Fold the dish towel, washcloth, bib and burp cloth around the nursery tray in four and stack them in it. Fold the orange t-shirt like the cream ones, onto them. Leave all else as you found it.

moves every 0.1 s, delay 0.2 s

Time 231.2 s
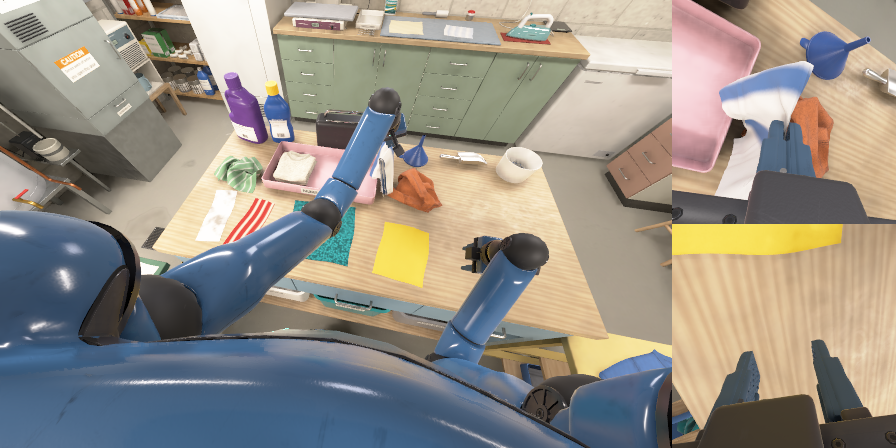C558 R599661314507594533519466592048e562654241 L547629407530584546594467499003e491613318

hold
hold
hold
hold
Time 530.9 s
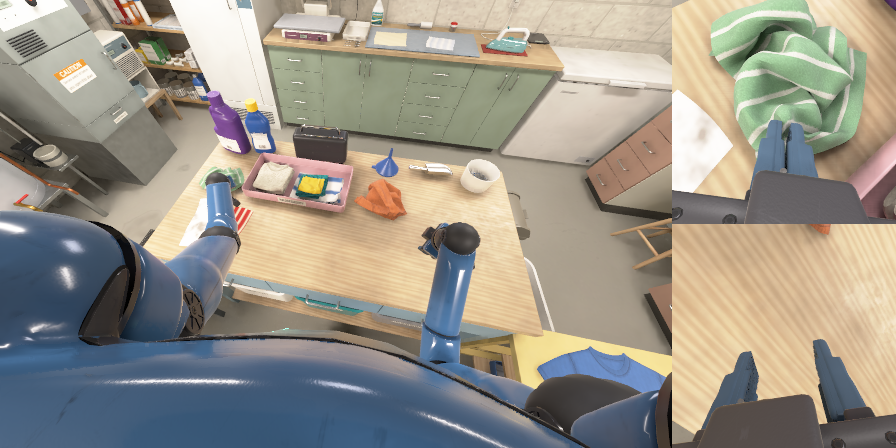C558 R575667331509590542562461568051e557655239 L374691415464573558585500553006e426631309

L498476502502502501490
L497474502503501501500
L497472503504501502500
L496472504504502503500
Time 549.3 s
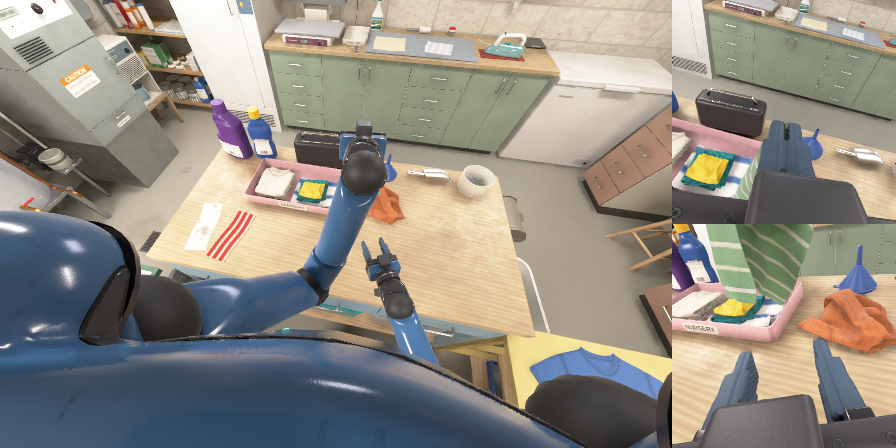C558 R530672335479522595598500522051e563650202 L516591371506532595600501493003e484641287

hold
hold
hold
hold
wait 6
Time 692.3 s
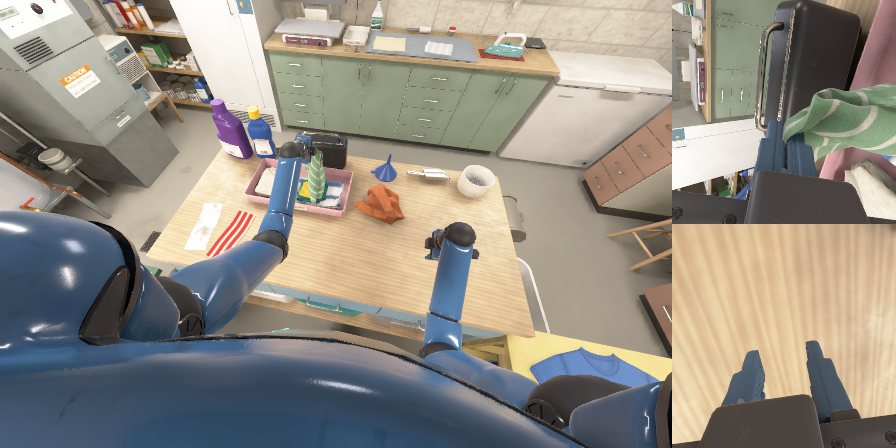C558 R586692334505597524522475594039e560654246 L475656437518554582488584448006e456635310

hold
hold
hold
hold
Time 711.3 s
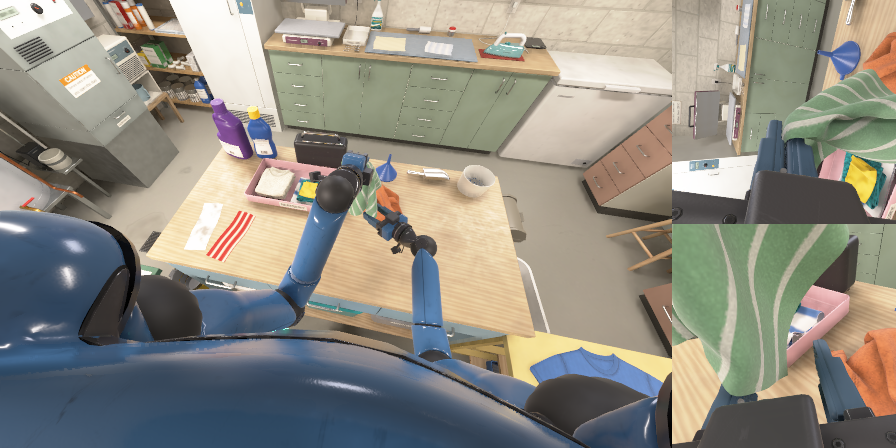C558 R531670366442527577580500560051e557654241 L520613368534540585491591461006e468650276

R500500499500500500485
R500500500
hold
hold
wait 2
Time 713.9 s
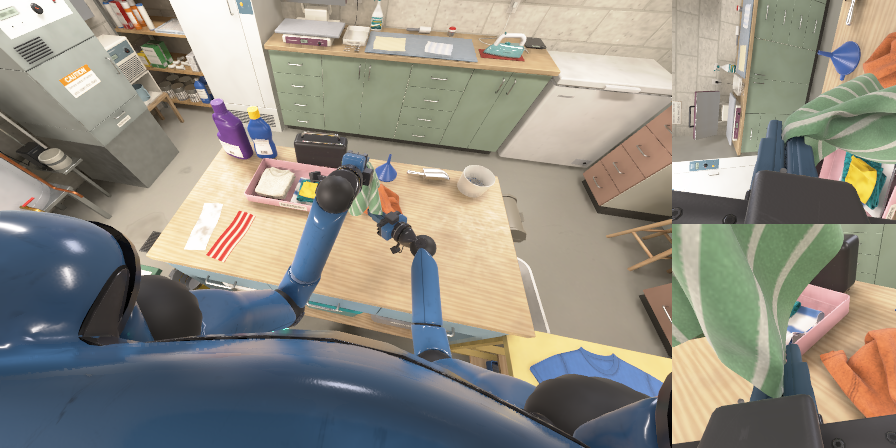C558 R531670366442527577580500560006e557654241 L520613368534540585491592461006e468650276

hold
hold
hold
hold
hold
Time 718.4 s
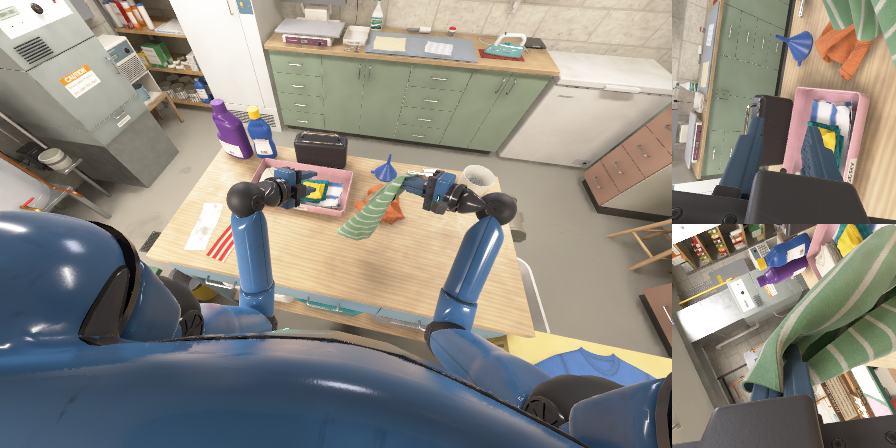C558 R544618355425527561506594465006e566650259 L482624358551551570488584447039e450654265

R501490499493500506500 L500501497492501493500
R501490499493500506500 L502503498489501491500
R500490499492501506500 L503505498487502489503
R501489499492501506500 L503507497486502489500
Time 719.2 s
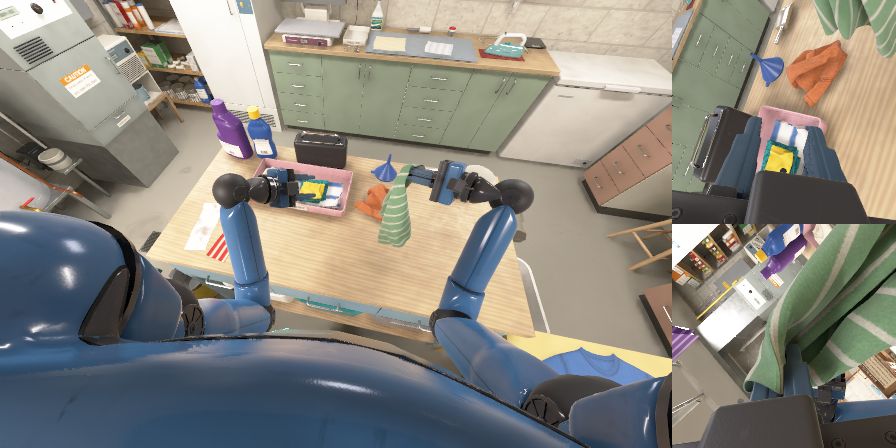C558 R545609354422527557488582445006e569647266 L483627355567554551505565424042e448653271

R501490498491501505500 L506515497486502489500
R501490498492501505500 L507518497486502489500
R501490498492501506500 L507518497487502489500
R501494499 L504511498492501493500
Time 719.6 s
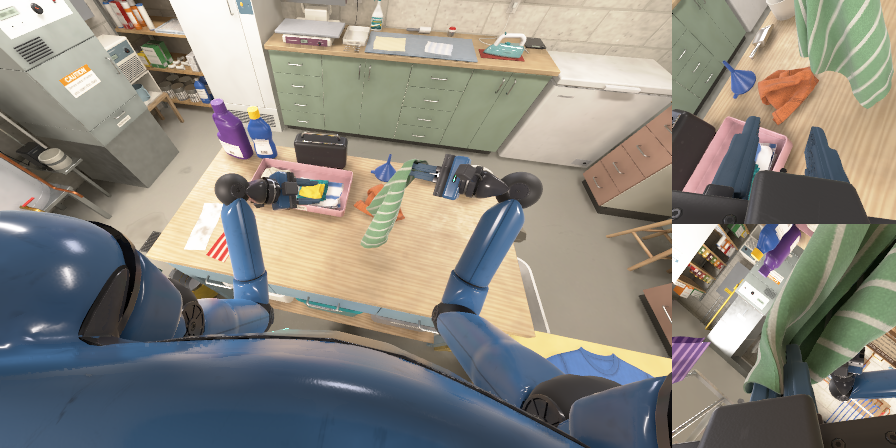C558 R545604353421528554480572433006e571645269 L486634354579550535513543411042e448653270

R501498499 L501503499
hold
hold
R500495499496501502500 L504509499495501496500
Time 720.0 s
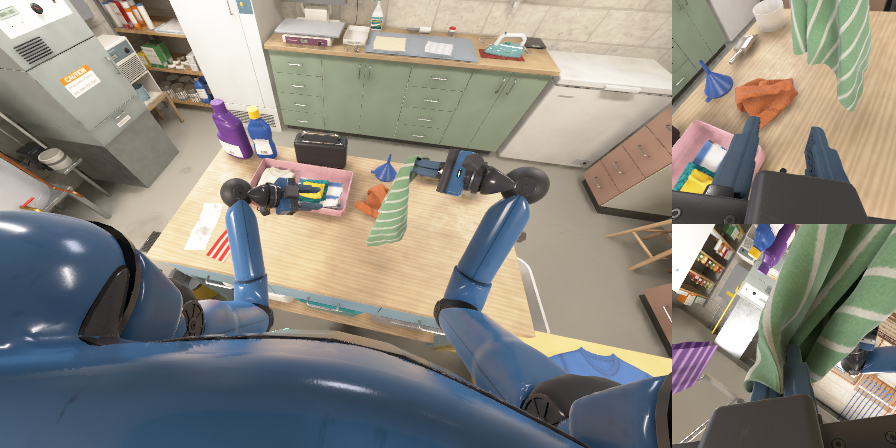C558 R546603352420527553477568430006e572644270 L487637353582548531515535408042e448654269

R501491499493501505500 L508519498489502491500
R501491498493501505500 L509523498487502490500
R501492498493501505500 L509523498488501491503
R501492498494501504500 L509522497490501491500
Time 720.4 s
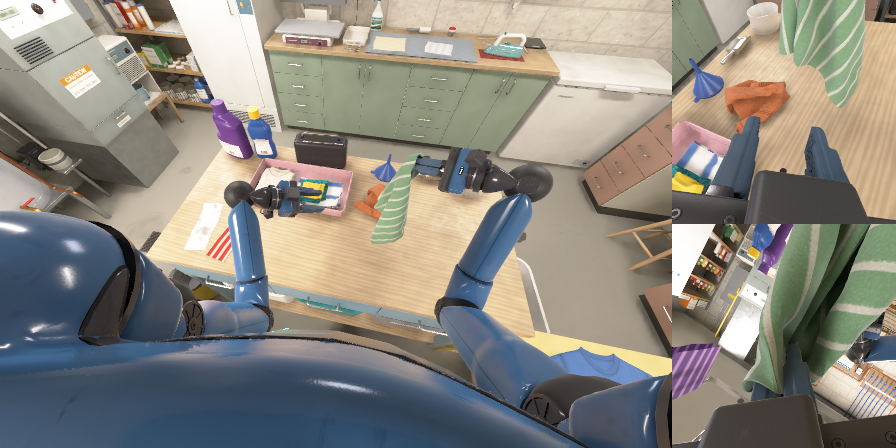C558 R546600352419527552473562426006e573643272 L490643353587543525515524404042e448654268

R501492498495500504500 L509521497491501492500
R500493498495500504500 L509520498492501493500
R500494498495501503500 L507517498493501495500
L504510499495501497500
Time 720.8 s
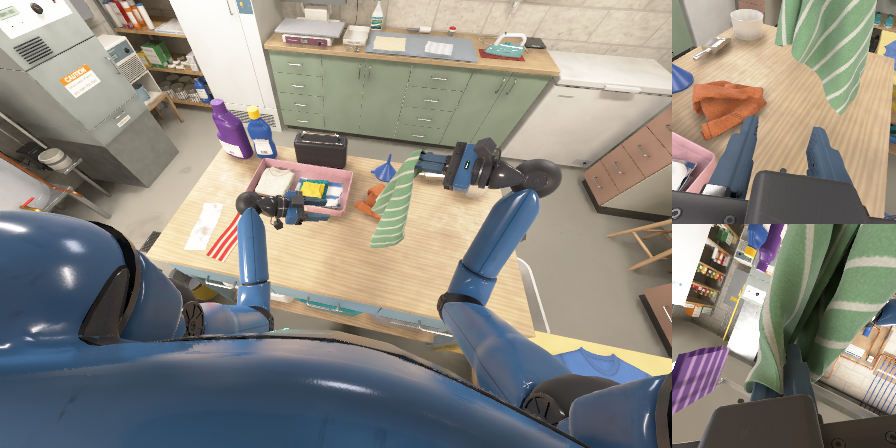C558 R546596351418527550468552421006e574642274 L494654352593534516515505401045e449654265

hold
hold
hold
hold
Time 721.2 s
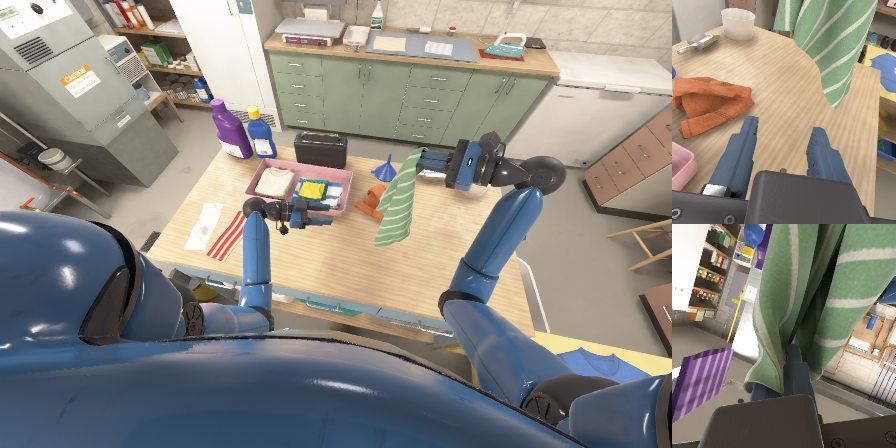C558 R547596351418527550467550420006e575641274 L495657352594532514515500401045e449654265

hold
hold
hold
hold
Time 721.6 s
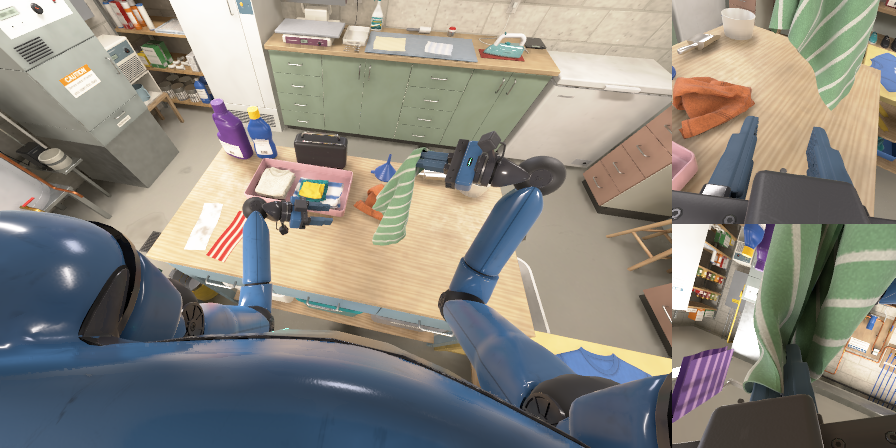C558 R547596351418527550467550420006e575641274 L495656352594532514515500401045e449654266

hold
hold
hold
hold
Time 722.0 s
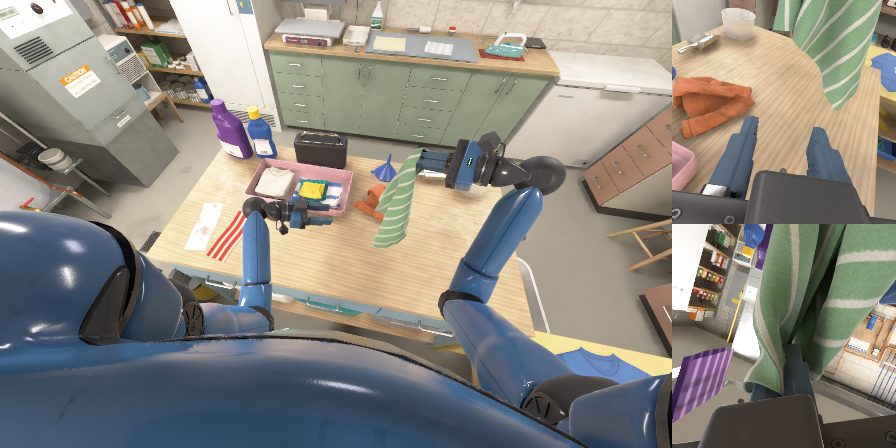C558 R547596351418527550467550420006e575641274 L495656352594532514515500401045e449654266

hold
hold
hold
hold
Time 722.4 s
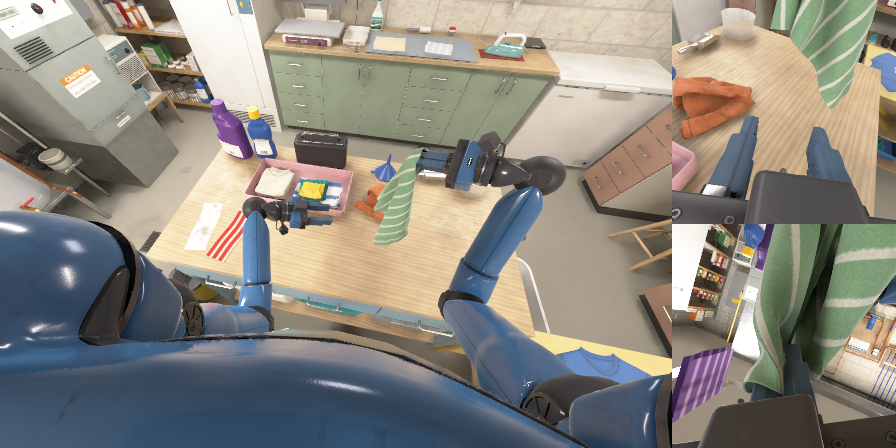C558 R547596351418527550467550420006e575641274 L495656352594532514515500401045e449654266

hold
hold
hold
hold
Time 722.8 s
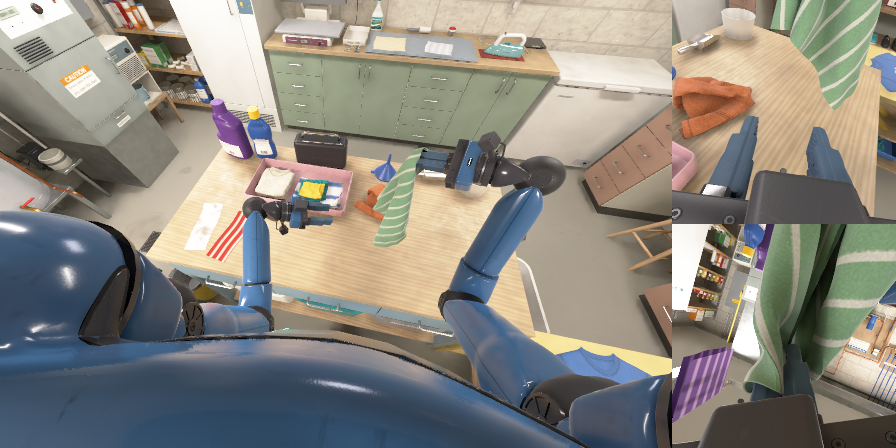C558 R547596351418527550467550420006e575641274 L495656352594532514515500401045e449654266

hold
hold
hold
hold
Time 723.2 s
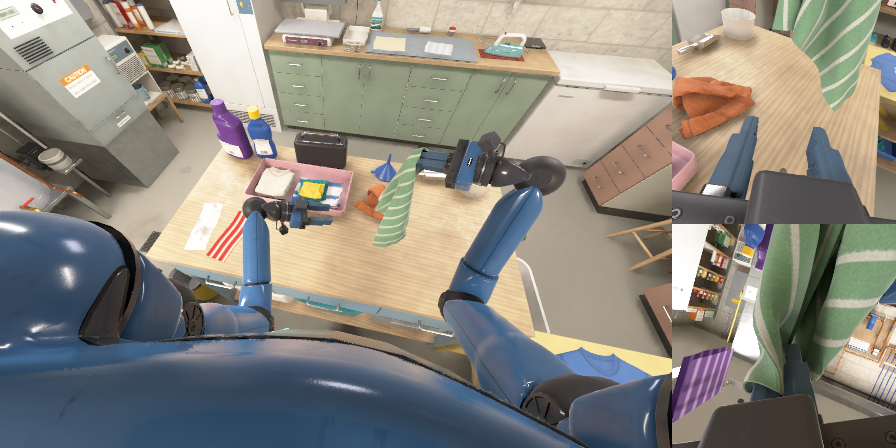C558 R547596351418527550467550420006e575641274 L495656352594532514515500401045e449654266

hold
hold
hold
hold
hold
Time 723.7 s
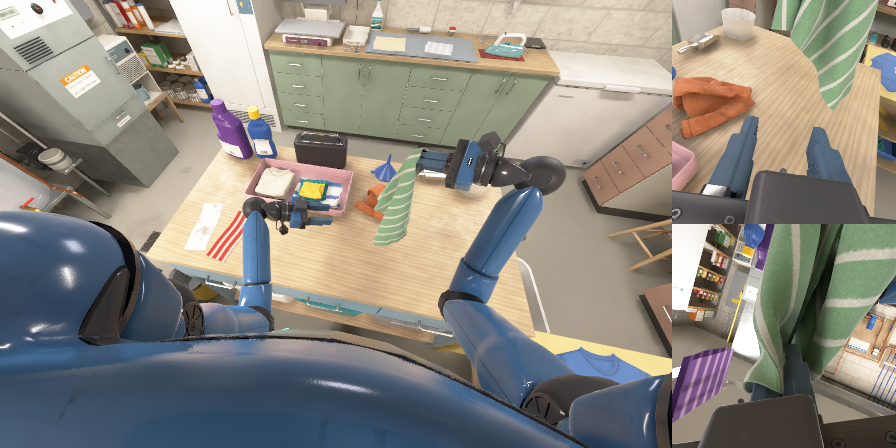C558 R547596351418527550467550420006e575641274 L495656352594532514515500401045e449654266

hold
hold
hold
hold
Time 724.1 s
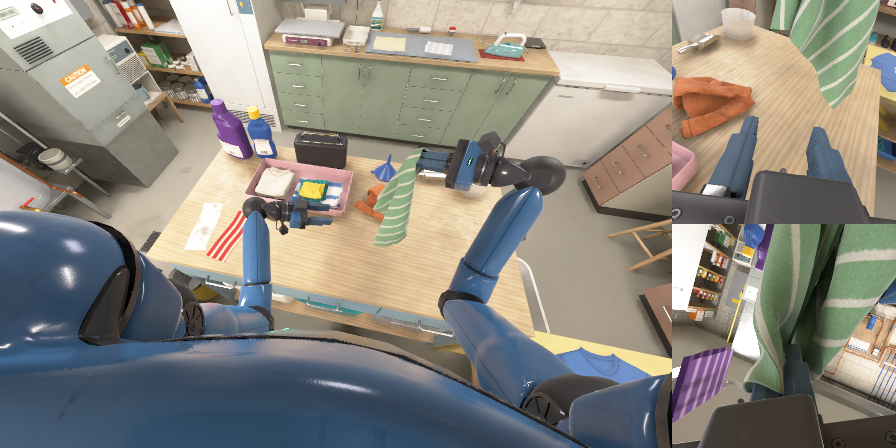C558 R547596351418527550467550420006e575641274 L495656352594532514515500401045e449654266

hold
hold
hold
hold
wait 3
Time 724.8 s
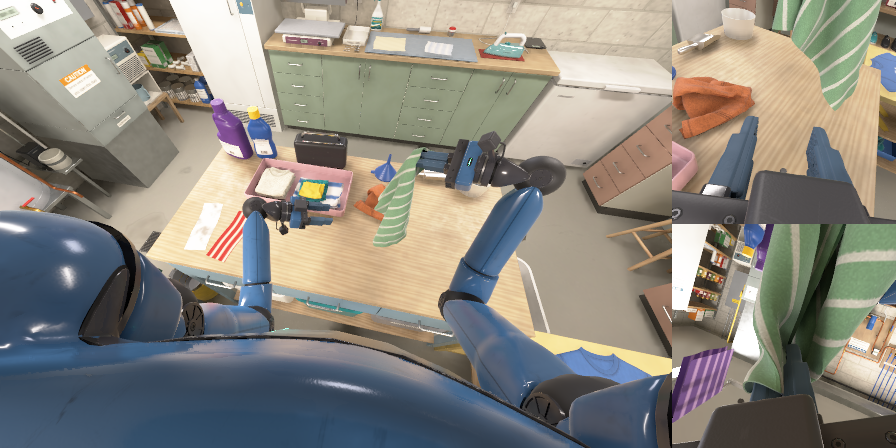C558 R547596351418527550467550420006e575641274 L495656352594532514515500401045e449654266

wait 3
R499499503500503499500 L500500498500498500500
R498499506501506498500 L501500495501497500500
R497499507501508498500 L502499493501497499500
R497499508501509498500 L502499494500497499500
R497500509502510497500 L502499494500496500500
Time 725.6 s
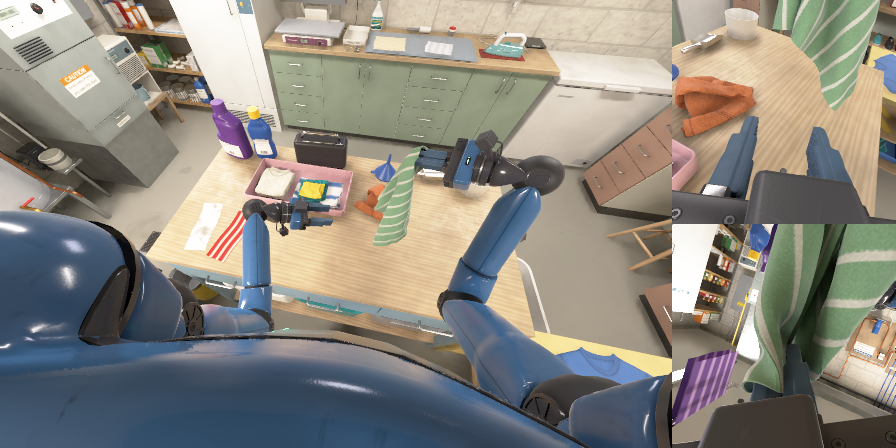C558 R546596353422528555463551422006e573642274 L496657350593532517518501402045e449655262

R496500509502510497500 L502499493500496500500
R496499510501511496500 L503499493500495499500
R496499511501512496500 L504500493500495499503
R496499510502513496500 L505500493500495499500
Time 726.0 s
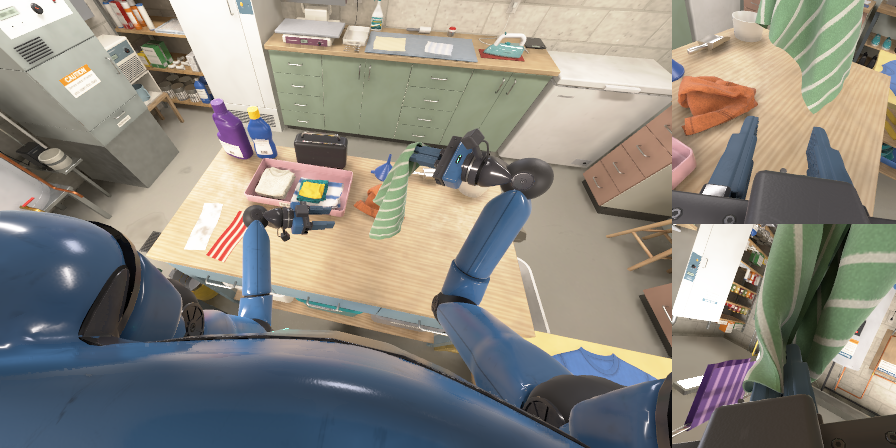C558 R544596358434531569453555431006e569643274 L497656347592531524525501403045e450655255

R496499510502513496500 L505499494501495499500
R496499510502513496500 L505499494501495499500
R495499510502514495500 L506499494500494499500
R495499509502515495500 L507499495500494499500
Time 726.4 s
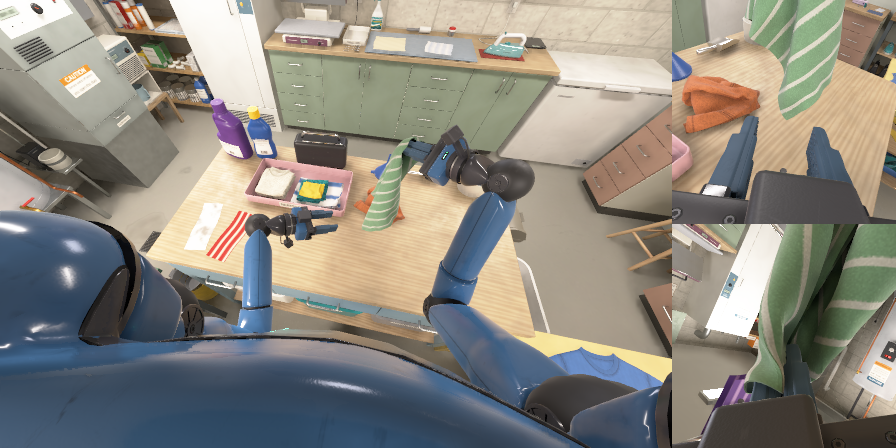C558 R543595362449532580445559441006e563644273 L499656345591530530531501405048e450655248

R495499509502515496500 L507499496501494499500
R495499508502515495500 L507499496500494499500
R494498507502515495500 L508498496500494499500
R494498505502515495500 L509498497501494499503
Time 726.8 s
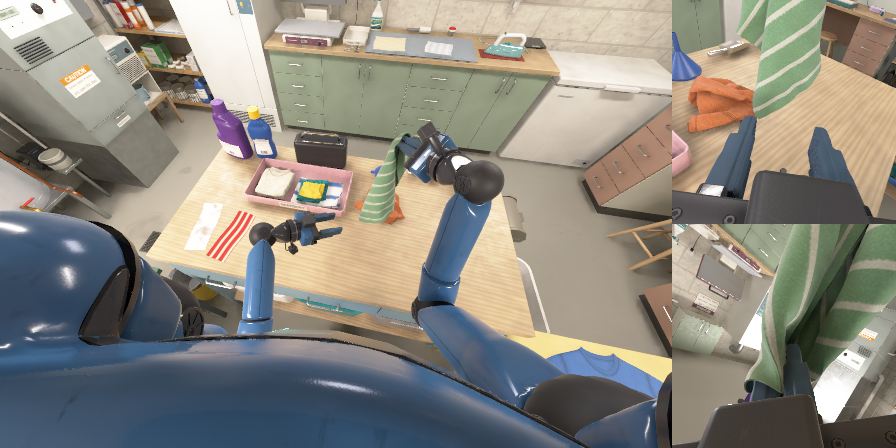C558 R540595366470533590438565456006e556644273 L502656343588528539540501408048e450654241

R494498504502515495500 L509498498501494499500
R494499504500515495500 L509499499501493499500
R493499503497515496500 L510498499501491499500
R493499502496515496500 L511498500501491498500
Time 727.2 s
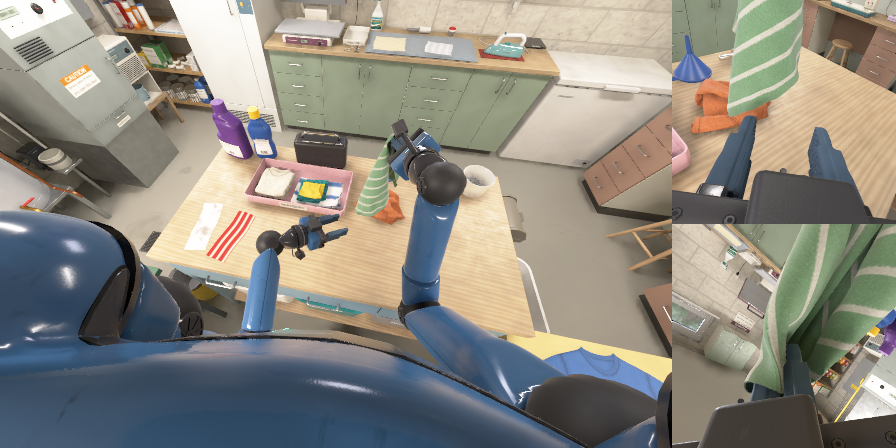C558 R537594369497532595435571473006e547644273 L507655342583526548550501413051e448653235

R493500501496515496500 L511498501501491498500
R494500501497515496500 L511498502501491499500
R494499501497515496500 L512497502501492499500
R493499501496514496500 L513497502501492499500
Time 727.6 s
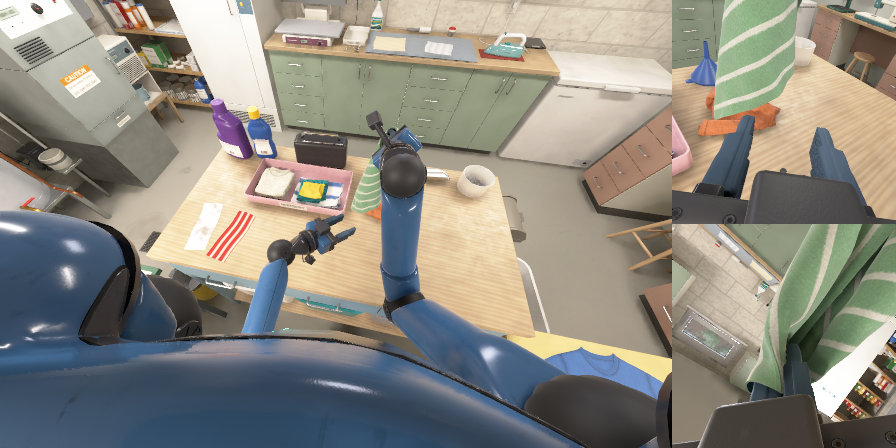C558 R534594370520537591434574484006e538640277 L512654342576524560562501421051e444652232

R493499501496514496500 L513497502502492499500
R493499501497513497500 L513497503502492498500
R493499501497512497500 L512497504501493498500
R494499500497512496500 L513496504501493499500
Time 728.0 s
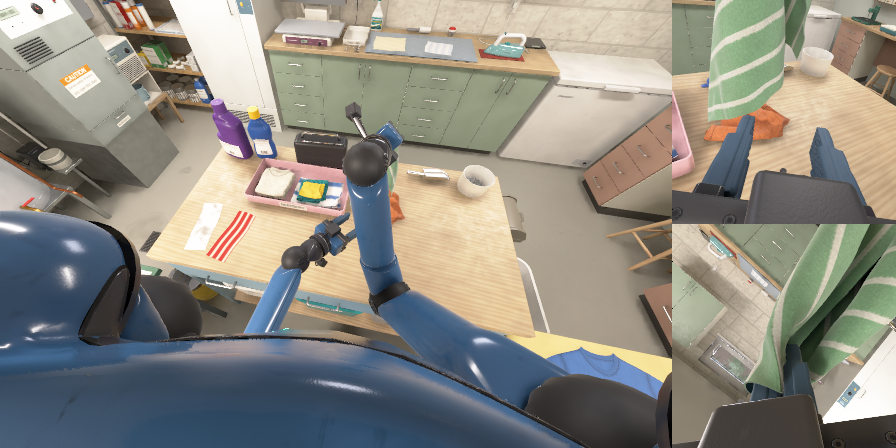C558 R531594370539540583436577493006e529635280 L517653343570522569570501429051e439652233

R494498500497512496500 L513497504501493499500
R494498500497511497500 L512497504500494499500
R494499500498510498500 L511497504500494499500
R495499500498509498500 L511497504501494499500
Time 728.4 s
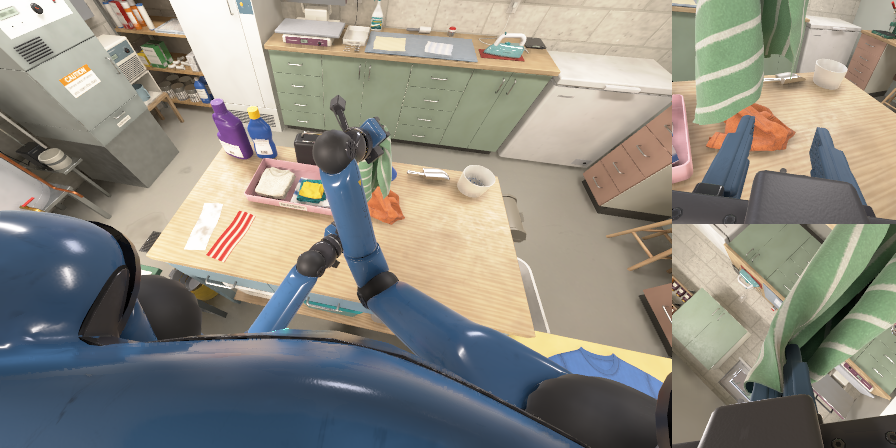C558 R529594370556541572440580501006e522630284 L523652345562519576577501436051e439653238

R495499499498509498500 L511497504501494499500
R495499499498508498500 L510498504501495500500
R496499500498506498500 L508497503501496500500
R498499500499504499500 L504498502
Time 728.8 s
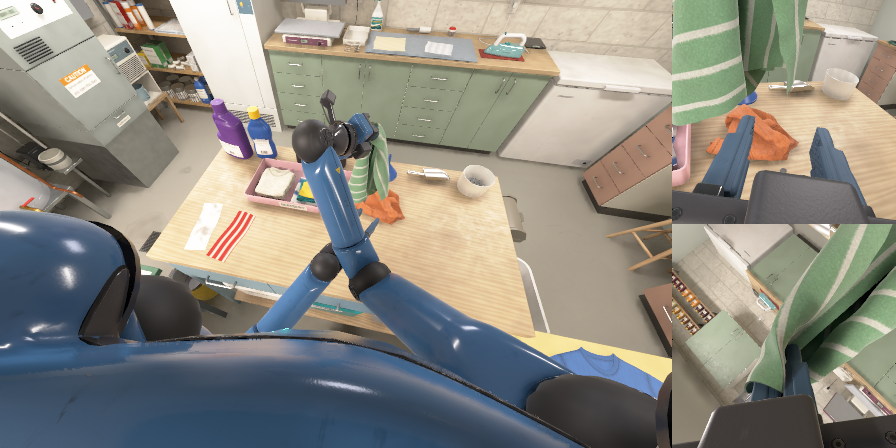C558 R526593370568541561444582507006e518625286 L528651347555517582583501444051e441654243

hold
hold
hold
hold
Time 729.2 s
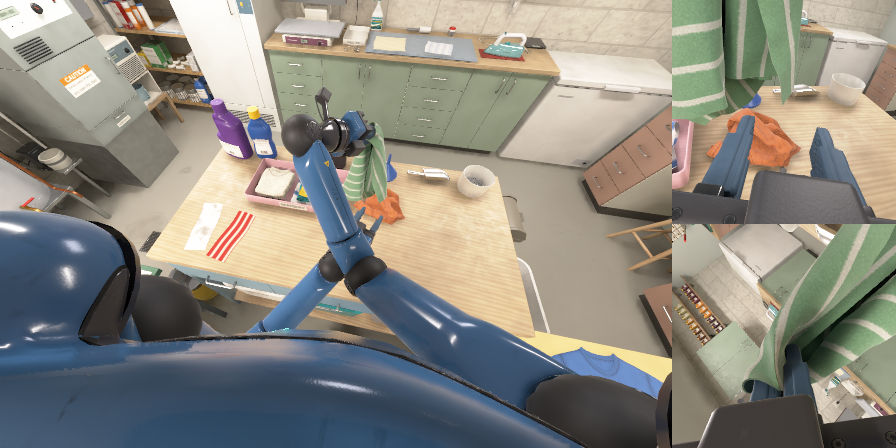C558 R525593370570541558445583508006e517623287 L529650348553517583584501446051e441654244

hold
hold
hold
hold
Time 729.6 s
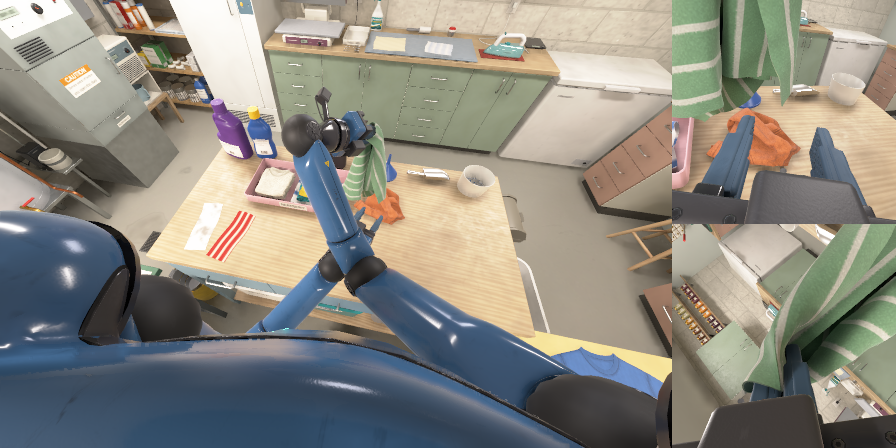C558 R525593370570541558445583509006e517623287 L529650348553517583584501446051e441654244

hold
hold
hold
hold
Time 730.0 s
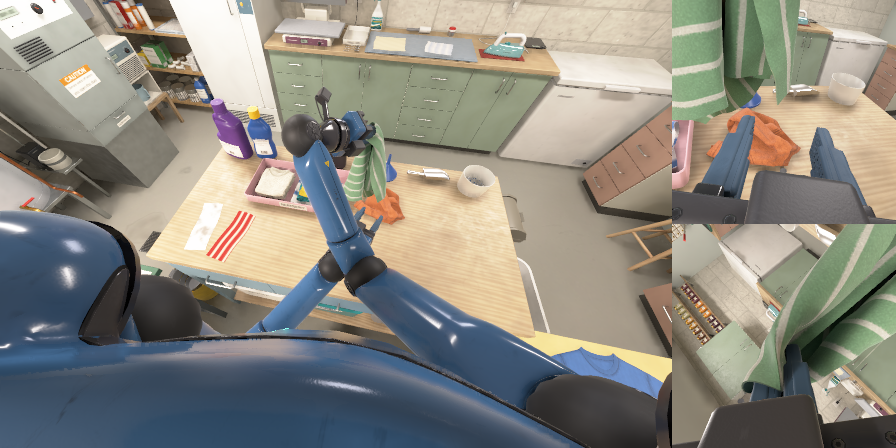C558 R525593370570541558445583509006e517623287 L529650348553517583584501446051e441654244

hold
hold
hold
hold
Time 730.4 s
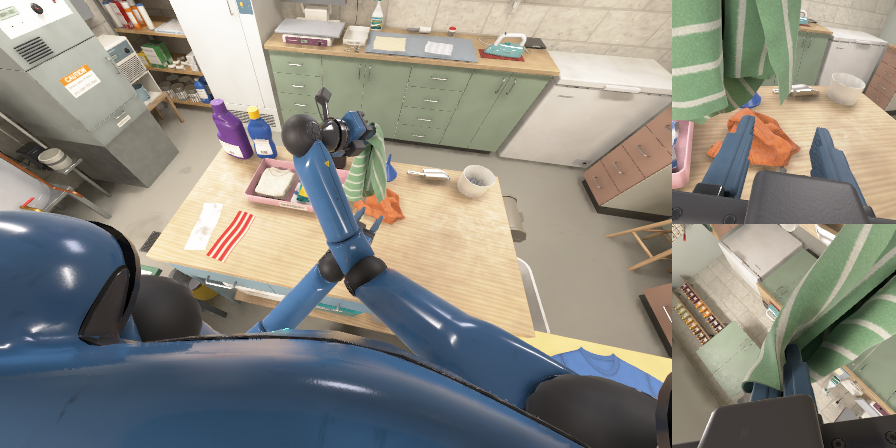C558 R525593370570541558445583509006e517623287 L529650348553517583584501446051e441654244

hold
hold
hold
hold
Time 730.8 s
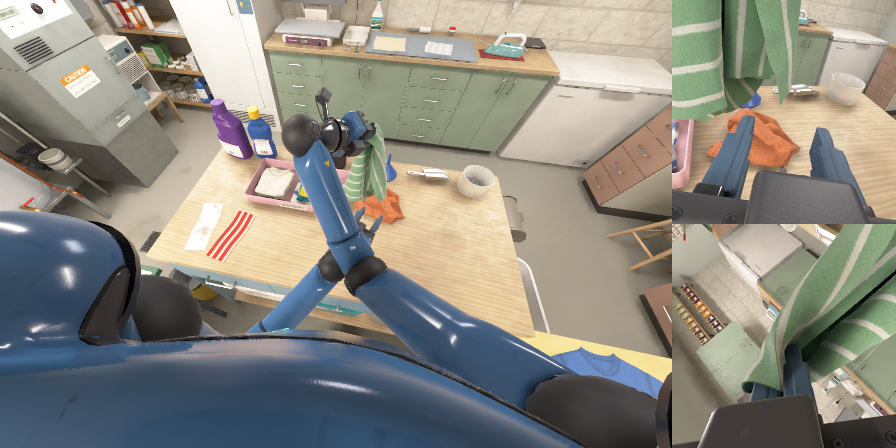C558 R525593370570541558445583509006e517623287 L529650348553517583584501446051e441654244

hold
hold
hold
hold
hold
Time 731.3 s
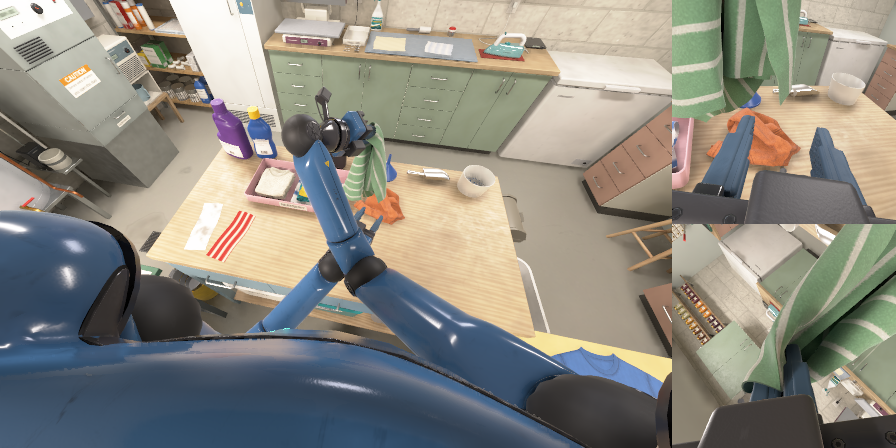C558 R525593370570541558445583509006e517623287 L529650348553517583584501446051e441654244

hold
hold
hold
hold
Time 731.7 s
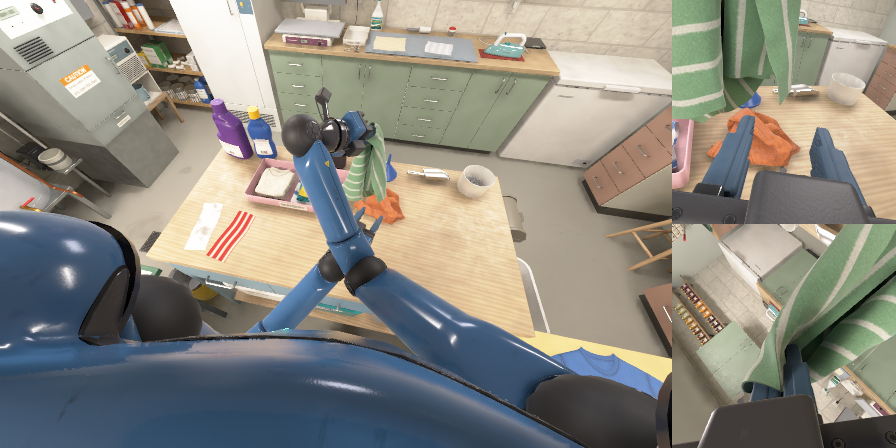C558 R525593370570541558445583509006e517623287 L529650348553517583584501446051e441654244

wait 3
L499501501502502498500
L498503503504505495497
L497503504505506495500
L497502504505507495500
L498502503505506495500
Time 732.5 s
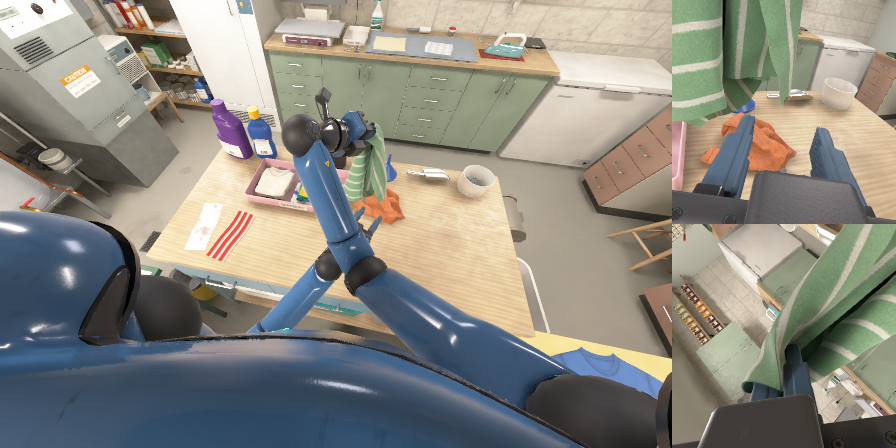C558 R525593370570541558445583509006e517623287 L528651349559510580581499441048e441654242

L499502503504505496500
L500501503503504497500
L499499503503502497500
L499499501502502498500
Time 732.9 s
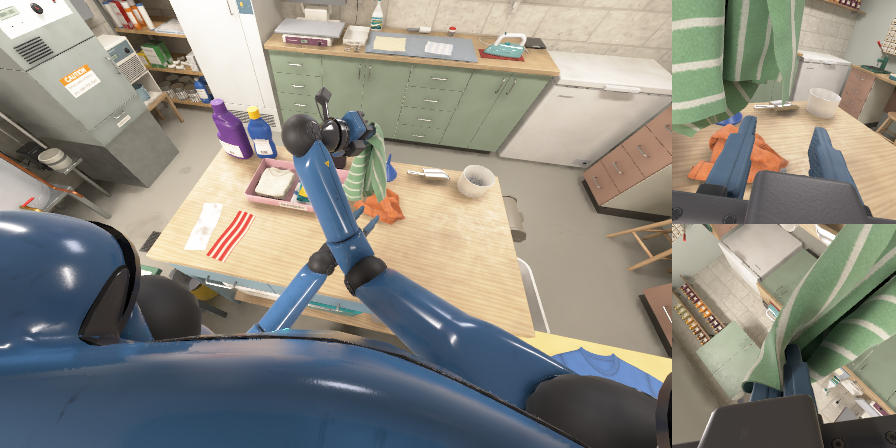C558 R525593370570541558445583509006e517623287 L528652351566501575575498434048e442654242

L500500501501502499500
L501502501501503499500
L501501501502504498500
L500499502504503497500
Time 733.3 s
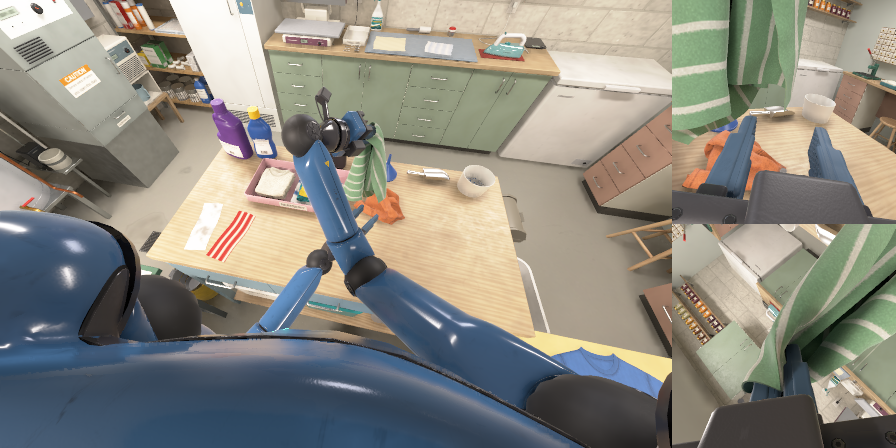C558 R525593370570541558445583509006e517623287 L528652352568498573573498432048e443654242

L501499502504503497500
L501500502503504497500
L500499503504505496497
L501498505506507493500
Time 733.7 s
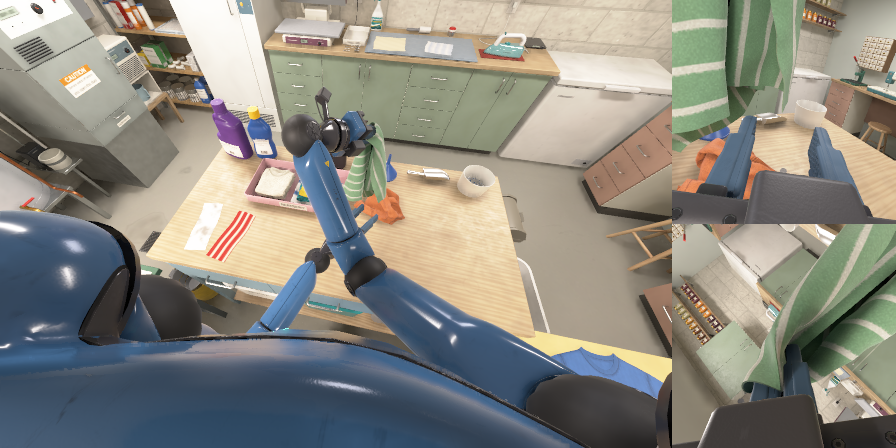C558 R525593370570541558445583509006e517623287 L528652353572491569569498428048e445654243

L502497507508510491500
L503497508509510492500
L503497509507508493500
L506497509504504496500
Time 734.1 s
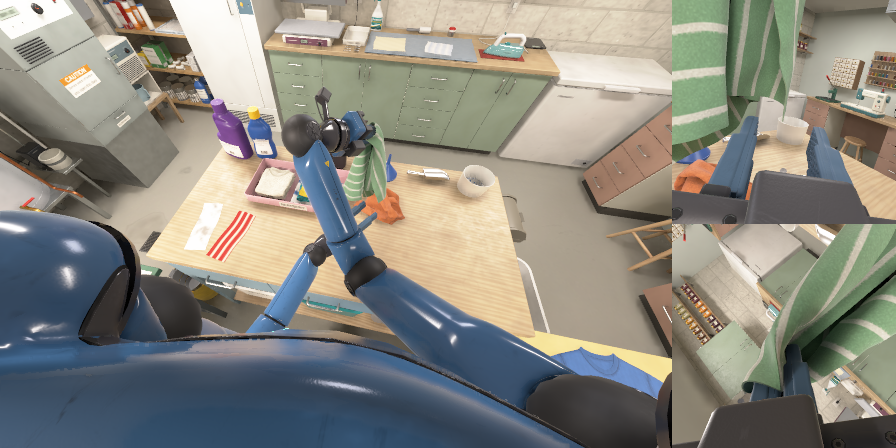C558 R525593370570541558445583509006e517623287 L529651356579473556558500418045e449655250

L509497508501501499497
L512496507
L513494508
L513494507
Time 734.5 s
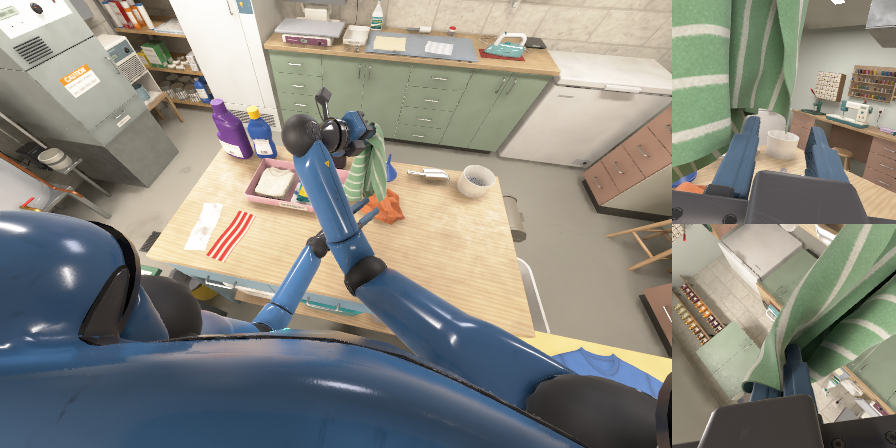C558 R525593370570541558445583509006e517623287 L532650359579470553556500417042e452655256

L514494507
L513496506
L510496505500500500497
L506497502500500500497
